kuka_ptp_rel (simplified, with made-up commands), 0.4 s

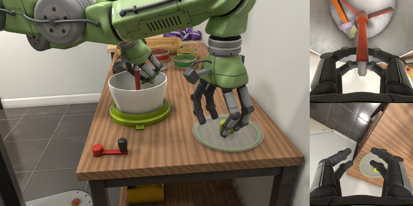R joints 30 13 57 33 133 130 -3, 527 -455 118, 0 1 -100, -28 96 1, 46, tips 18 -31 147, 18 31 147, -18 31 146, -18 -31 146. L joints -51 14 21 76 101 132 114, 478 -102 104, 42 26 -87, -51 86 0, 5, tips 18 9 131, 18 -11 131, -18 -6 130, -18 6 130. Torso joints 739. Base. Camera 264 -887 410, 25 86 -44, 95 -30 -5

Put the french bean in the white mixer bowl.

R: GRIP(45.9)
L: PTP_REL {A1 -0.01, A2 0.21, A3 -0.90, A4 -0.28, A5 1.06, A6 -1.42, A7 1.45}
L: GRIP(0.0)
L: SET_thumb({thumb_x 0.0, thumb_y 0.1, thumb_z -0.9})
L: SET_middle({middle_x 0.0, middle_y -1.0, middle_z 0.4})
